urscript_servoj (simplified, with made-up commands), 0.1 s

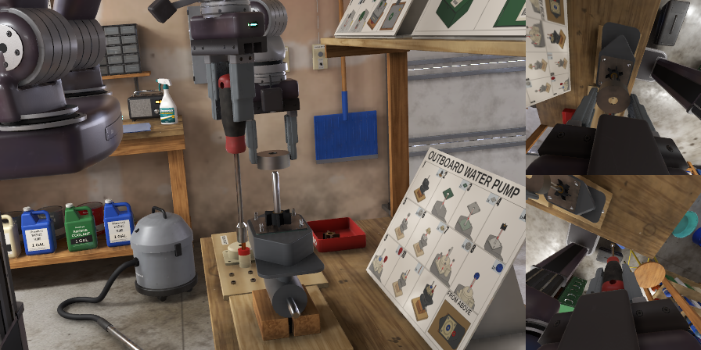R joints 23 3 15 120 -1 43 -58, 330 -307 432, -1 0 -100, 58 -82 -1, 32. L joints -39 24 43 66 -1 47 -50, 410 -91 325, 1 0 -100, -100 -1 -1, 56. Torso joints 991. Base. Camera 267 -1110 533, 12 97 -23, 99 -14 -7
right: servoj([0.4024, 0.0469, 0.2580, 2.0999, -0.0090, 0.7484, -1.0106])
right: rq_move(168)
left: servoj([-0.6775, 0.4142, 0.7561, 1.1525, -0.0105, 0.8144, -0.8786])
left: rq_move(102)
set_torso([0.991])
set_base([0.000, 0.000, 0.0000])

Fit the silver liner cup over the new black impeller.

right: servoj([0.4010, 0.0451, 0.2576, 2.1012, -0.0085, 0.7496, -1.0096])
right: rq_move(193)
left: servoj([-0.6848, 0.4558, 0.7654, 1.1335, -0.0041, 0.7770, -0.8760])
left: rq_move(129)
set_base([0.000, 0.000, -0.0002])
